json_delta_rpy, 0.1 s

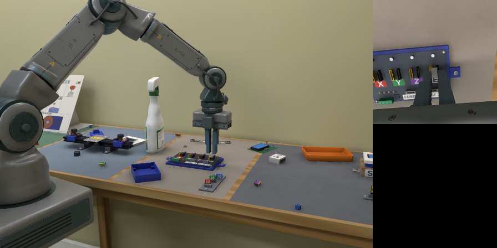R 572 -220 45, 0 0 -100, 17 -99 0, 9. Base. Camera -357 -737 382, 81 53 -23, 55 -84 -1

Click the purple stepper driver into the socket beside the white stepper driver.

{"arm": {"position": {"x": -4.9, "y": -10.0, "z": 6.3}, "rotation": {"roll": 0.4, "pitch": -1.5, "yaw": 0.0}, "grip": 0.09}}
